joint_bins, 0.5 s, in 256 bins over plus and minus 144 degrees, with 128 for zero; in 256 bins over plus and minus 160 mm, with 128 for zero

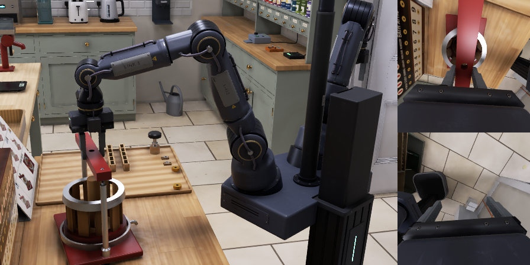R joints 51 -5 -13 90 -10 76 -63, 182 -566 1167, 0 0 -100, 0 -100 0, 110. L joints 50 8 -7 80 -10 75 -75, 263 601 1136, 0 0 -100, -34 -94 0, 38. Torso joints 589. Base. Camera -883 1291 1704, 68 -64 -36, -68 -73 3

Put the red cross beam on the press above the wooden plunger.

128 128 128 128 128 128 128 255 128 129 128 129 128 126 128 1 128 128 128 128
